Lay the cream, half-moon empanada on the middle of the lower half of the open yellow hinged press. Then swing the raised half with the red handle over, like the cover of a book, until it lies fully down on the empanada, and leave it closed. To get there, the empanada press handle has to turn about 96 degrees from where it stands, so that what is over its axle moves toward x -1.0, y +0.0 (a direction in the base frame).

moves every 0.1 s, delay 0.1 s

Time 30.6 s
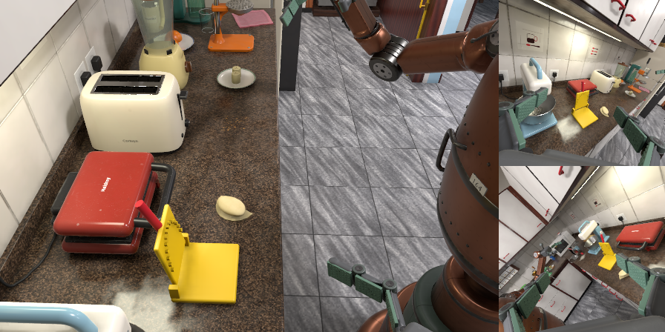C542 R534592472458527413425543549138e604649532 L513611312431524568570501571138e628647257

hold
R497508497503500501500
R491521493509500501466
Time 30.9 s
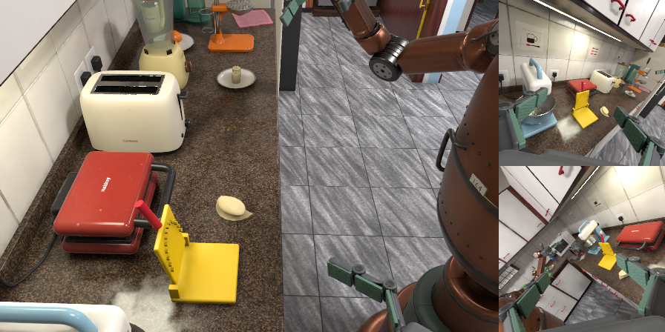C542 R533592472458527413424543550138e604649532 L513611312431524568570501571138e628647257

R485536487515500502500
R481547483520500503500
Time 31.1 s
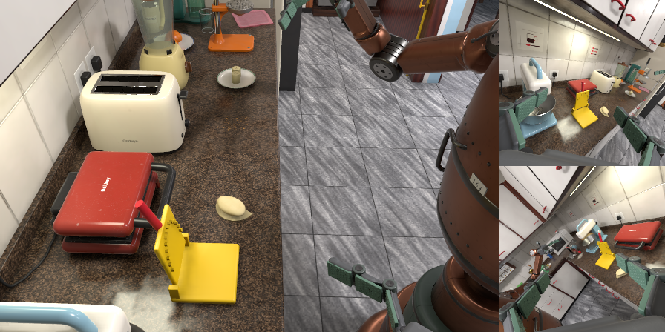C542 R531597471458533416424538553134e605649532 L513611312431524568570501571138e628647257

R478554481523500503500
R477557480524500503500e495497499
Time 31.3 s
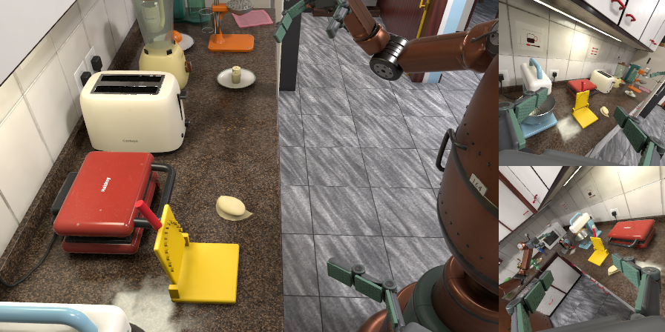C542 R527606467457543420423530557119e605648532 L513611312431524568570500571138e628647257

R476558480525500503500
R476558479525500503500
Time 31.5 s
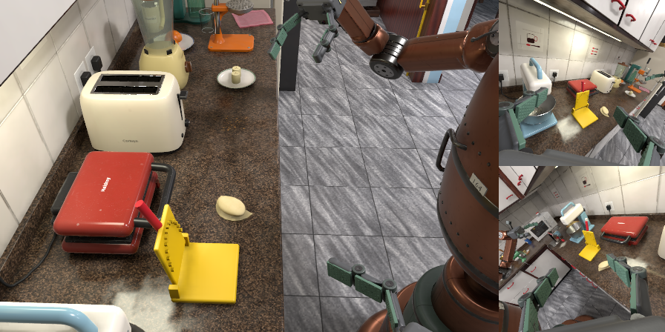C542 R523616464457553427423520560104e603648532 L513611312431524568570501571138e628647257

R476558479524500503500
R476558478521500503500e489502492
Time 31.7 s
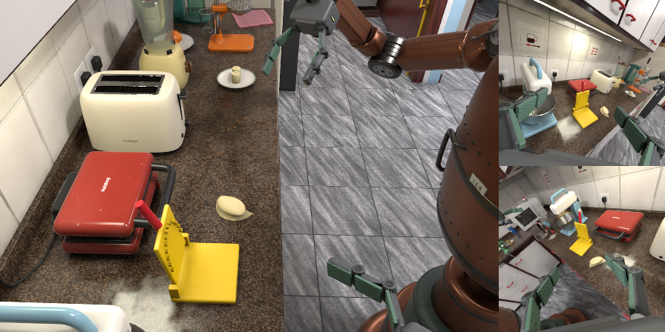C542 R519625460456562435422510562104e602647532 L513611312431524568570500571138e628647257

R475559476515500502500
R474560474
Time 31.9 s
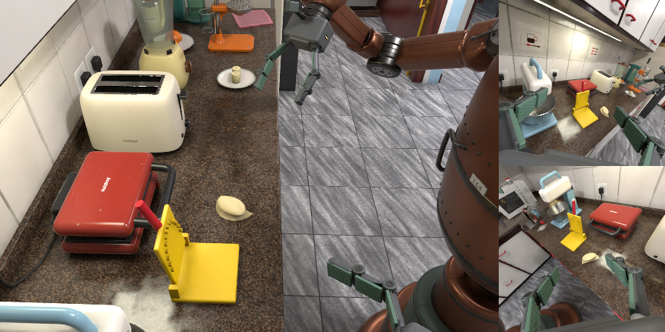C542 R515635456455568442422502563104e600648530 L513611312431524568570501571138e628647257

R473561473503500501500
R473561472
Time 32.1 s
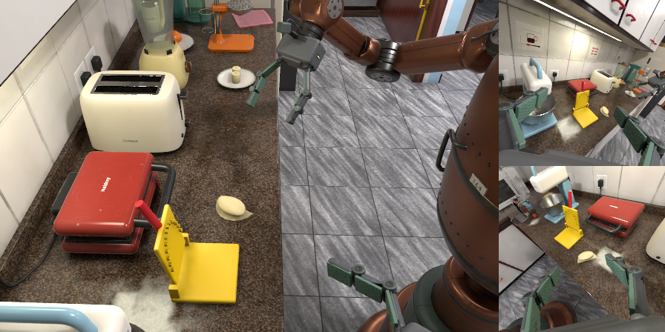C542 R511645452455569444422500563104e599651527 L513611312431524568570500571138e628647257

R473559471e498528473
R473558471e496526471
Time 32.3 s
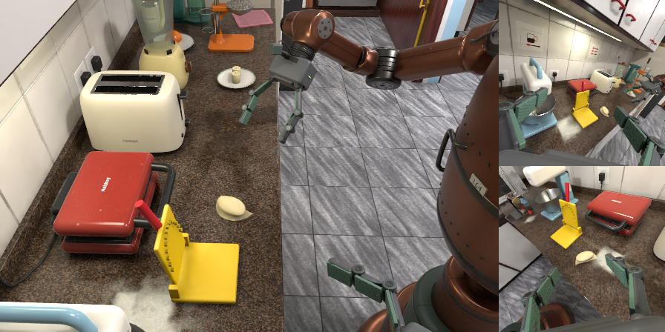C542 R507653448455569444422500563104e599654525 L513611312431524568570501571138e628647257

R474553472e495523472
R477546474e495519475
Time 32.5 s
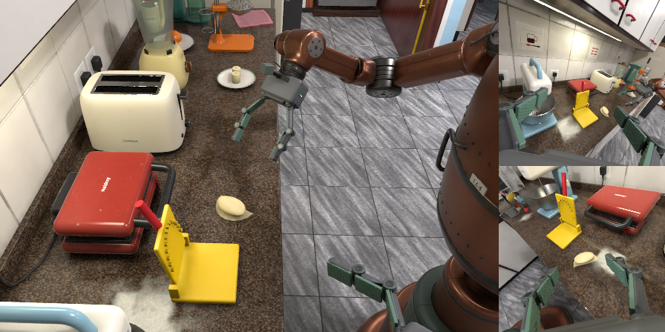C542 R501665442455569443422500562104e598660518 L513611312431524568570501571138e628647257

R484533481
R491518489
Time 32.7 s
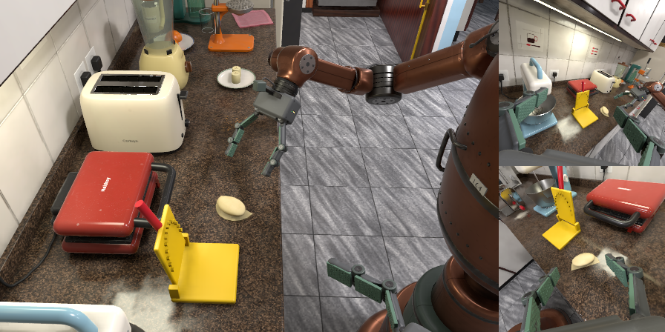C542 R498671438455569443422500562104e597662514 L513611312431524568570500571138e628647257

R497507496
hold
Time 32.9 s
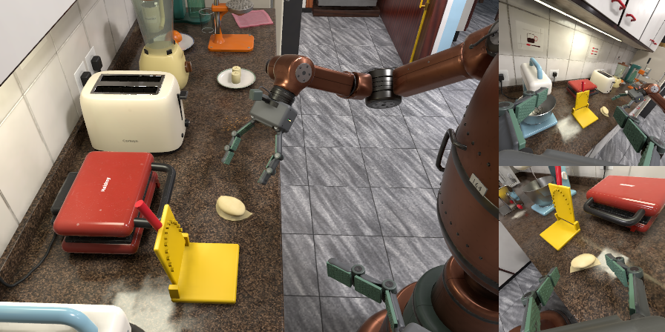C542 R497673437455569444422500563104e597663513 L513611312431524568570500571138e628647257

hold
hold
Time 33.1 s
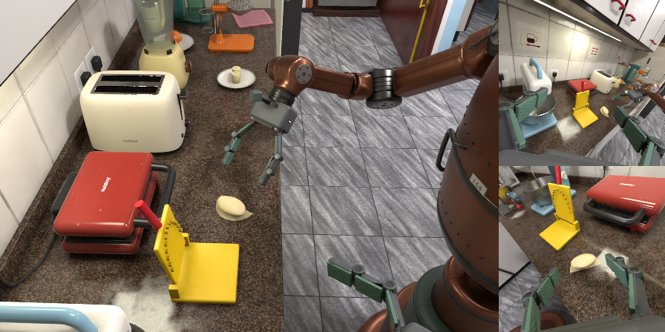C542 R497673437455569444422500563104e597663513 L513611312431524568570501571138e628647257

R495509493
R489519486500499500500
R485529480500498500500
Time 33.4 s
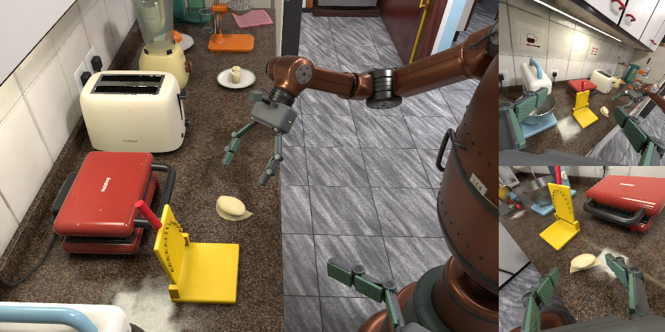C542 R497675436455569444422500563104e596664511 L513611312431524568570501571138e628647257

R484533479500498500500
R486532481500498500500
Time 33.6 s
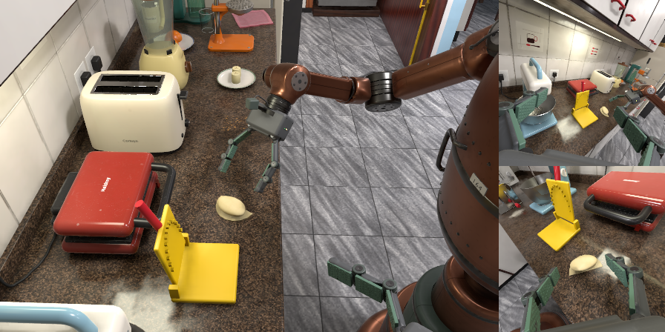C542 R495678434455569443421500562104e595665510 L513611312431524568570500571138e628647257

R488529484
R491524488
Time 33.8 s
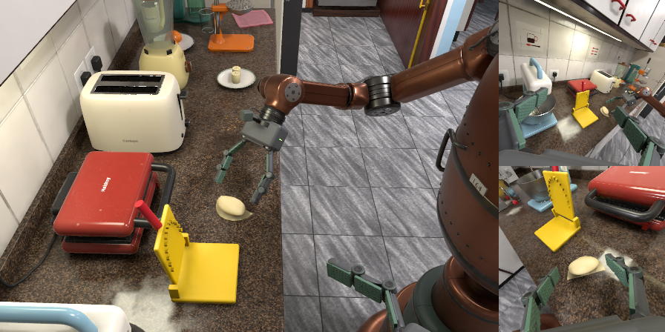C542 R491685430456569442421500561104e594666505 L513611312431524568570500571138e628647257

R493520492
R496512495
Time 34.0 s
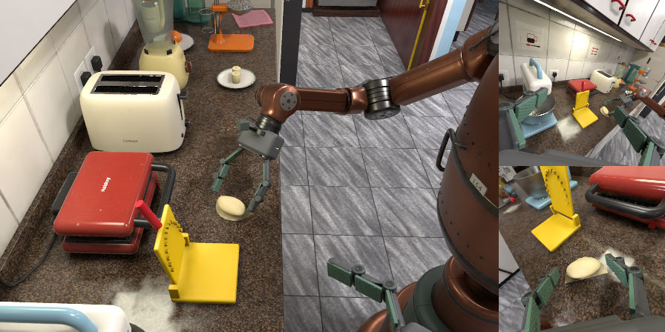C542 R490689428456569442420500560104e593667503 L513611312431524568570500571138e628647257

hold
hold
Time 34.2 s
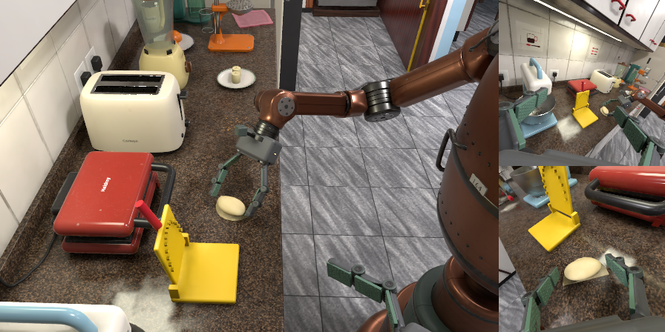C542 R489691427456569442420500560104e593668503 L513611312431524568570501571138e628647257

hold
R501501500
R501502500500500500475
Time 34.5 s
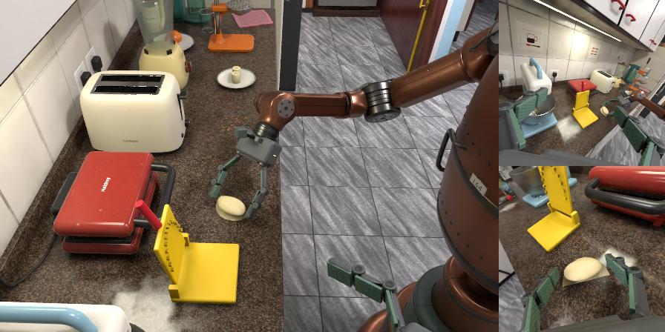C542 R489692427456569442420500561104e593668503 L513611312431524568570500571138e628647257

hold
R500501500
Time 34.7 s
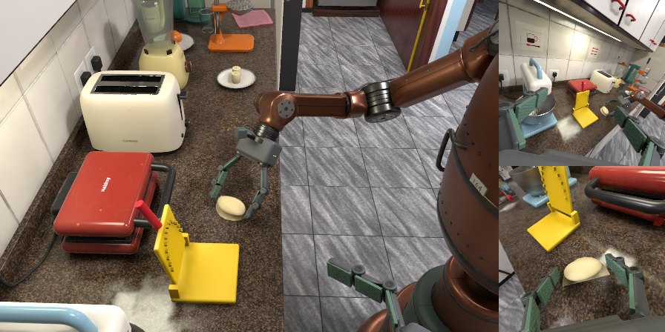C542 R489692427456569442420500561101e594668503 L513611312431524568570500571138e628647257

hold
hold
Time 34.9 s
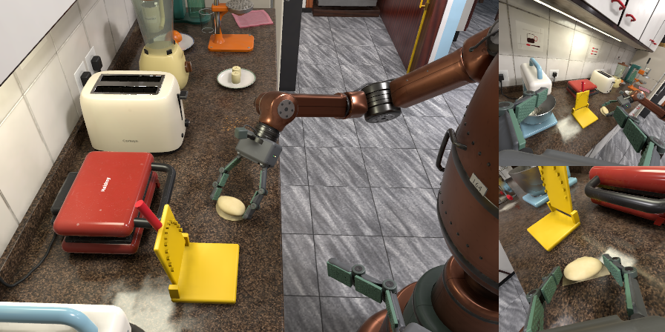C542 R489692427456569442420500561090e594668503 L513611312431524568570500571138e628647257

hold
hold
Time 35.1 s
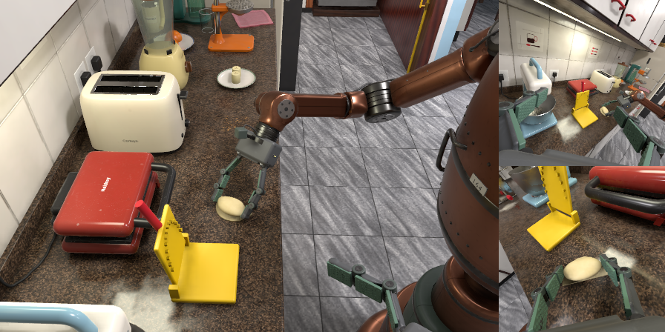C542 R489692427456569442420500561082e593668503 L513611312431524568570501571138e628647257

hold
R501499500e500502497
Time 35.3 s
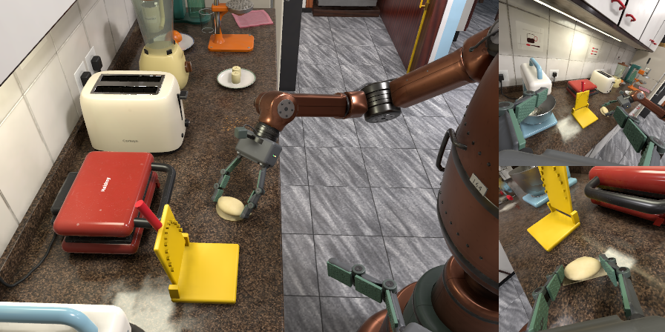C542 R489692427456569442420500561081e593668503 L513611312431524568570500571138e628647257

R501491497501501500500
R501481494501503500500 L500501501
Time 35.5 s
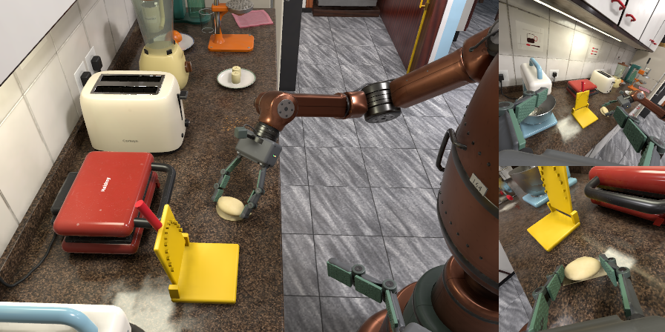C542 R489692427456569442420500561081e593668503 L513611312431524568570500571138e628647257

R500473488500508500500 L497512507
R501473483500514500500 L493526513500500500467
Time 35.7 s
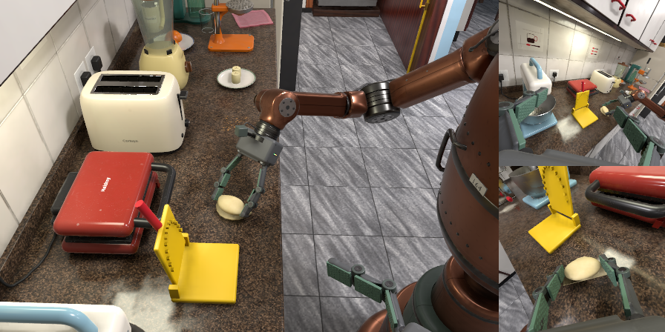C542 R489687425454569444422500563080e592667502 L513611313431524568570501571138e628647258

R502477476500519500500 L488541520499501500500
R501479470500522500500 L485550525498502499500
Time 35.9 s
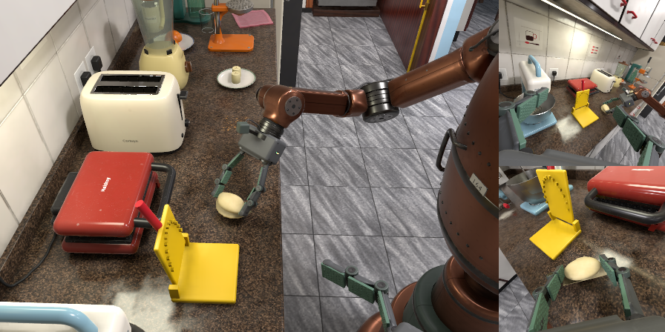C542 R490684421449570449429500571080e591667501 L511618316431525568571501571130e627651260

R500483465500523500500e489508468 L483554528496505498500
R499487463500523500500 L483557530493507497500
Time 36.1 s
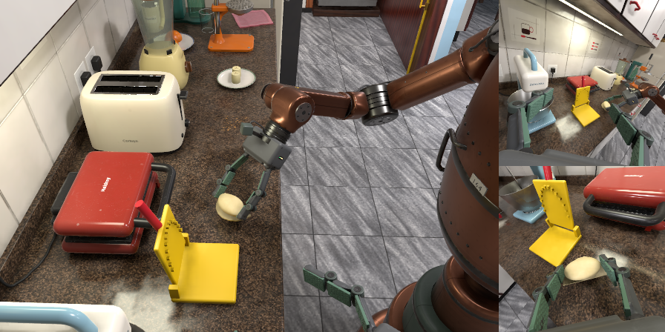C542 R490680416443569456439500579080e589668496 L508626320433526569572501569113e626654262

R499492462500523500500 L482557531491509496500
R498494462500524500500e484502457 L482557532489510496500
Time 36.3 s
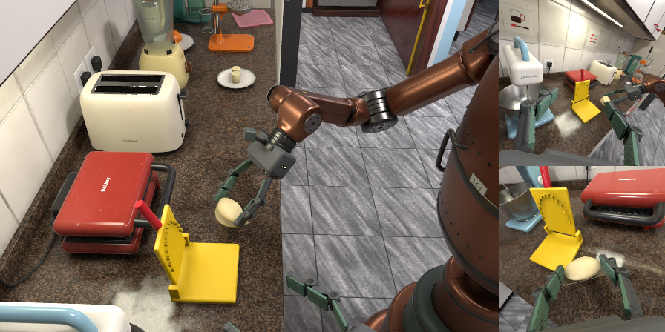C542 R489679410438570464450500587080e587670489 L505636325437531571575503566105e623656264

R497497462500524500500e478492462 L482557534489511495500
R496499461500524500500e462471477 L482557534489511495500
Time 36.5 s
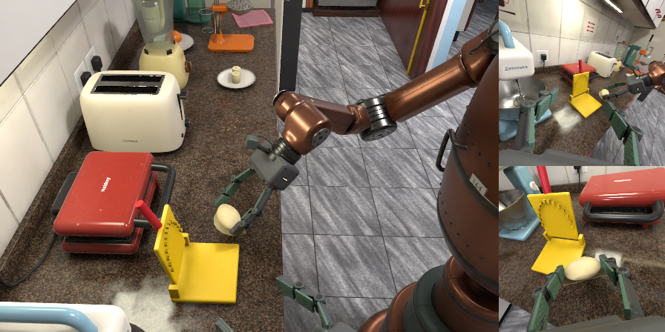C542 R489679403433570473463500593080e584669482 L502646331442537573579505560105e618657267

R495502461500523501500e447447486 L482555535490511495500
R493504464500523501500e441434484 L482554536490511496500
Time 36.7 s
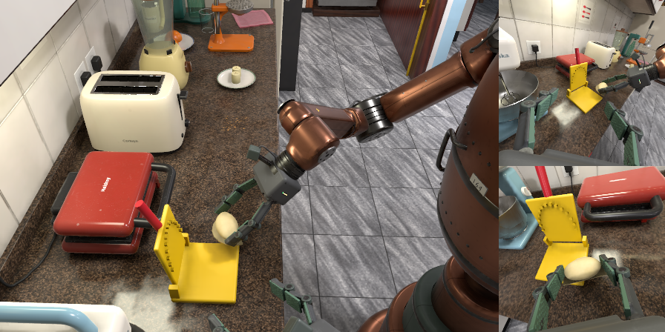C542 R488679396430569483475499597080e576662479 L499655337448543574583506555105e612658270

R492506467500523500500e446433473 L482552536490511496500
R491507469499521500500e457442461 L482549536489510496500
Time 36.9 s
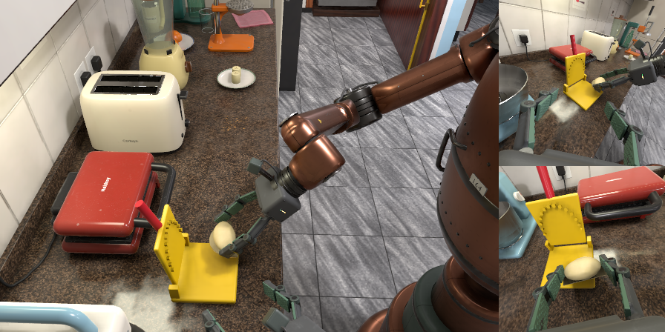C542 R487680390428569492488499599080e566651475 L496664343454548575587507549105e607659273

R490508469499516500500e468452458 L484542533490509496500
R490508470e478462462 L486534529492507497500
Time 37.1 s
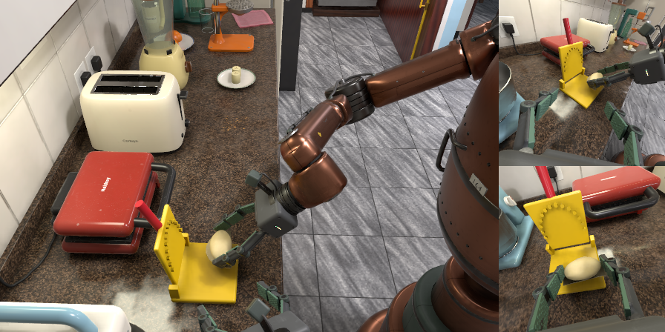C542 R486681386427569499497499600080e563646472 L493670347458552575589507544105e603659275

R493506479500504499500e487475475 L491522519495504498500
L496511511497502499500
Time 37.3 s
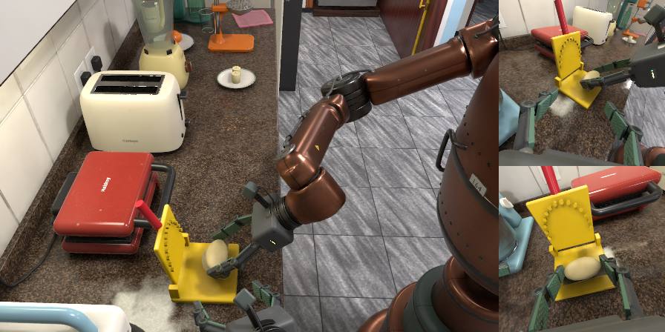C542 R483683380427569503503499600080e558637463 L491677353463556574591508540105e596659280

hold
hold
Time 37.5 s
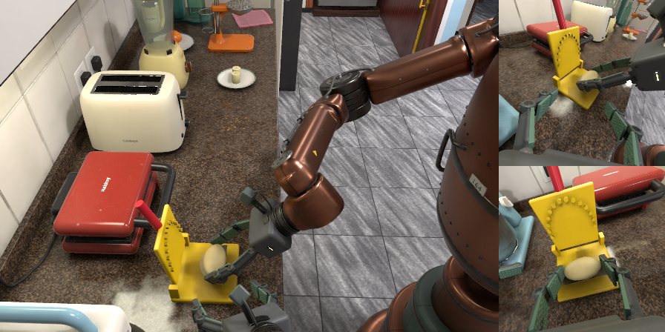C542 R483683379428569503503499600080e557636461 L490678353464557574592508539105e596658280

hold
hold
